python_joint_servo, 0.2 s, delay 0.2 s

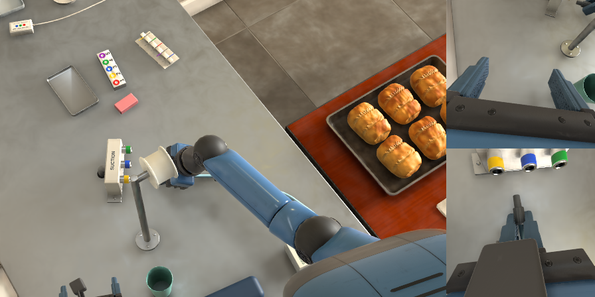R joints -21 43 44 21 -57 -58, 710 93 843, 36 45 -81, 91 -36 20, 14. L joints 31 -12 129 29 -76 140, 471 329 927, 76 -9 -65, -18 -98 -8, 94. Torso joints 661. Base. Camera -101 271 2426, 45 -19 -87, -38 -92 0
right.servo_j([-0.361, 0.742, 0.764, 0.364, -0.988, -1.010])
right.gripper.move(0.014)
left.servo_j([0.541, -0.217, 2.253, 0.503, -1.321, 2.441])
left.gripper.move(0.094)
torso.move(0.661)
base.move(0.000, 0.000, 0.000)

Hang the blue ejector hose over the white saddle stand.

right.servo_j([-0.361, 0.745, 0.760, 0.363, -0.987, -1.010])
right.gripper.move(0.030)
left.servo_j([0.541, -0.216, 2.252, 0.503, -1.321, 2.441])
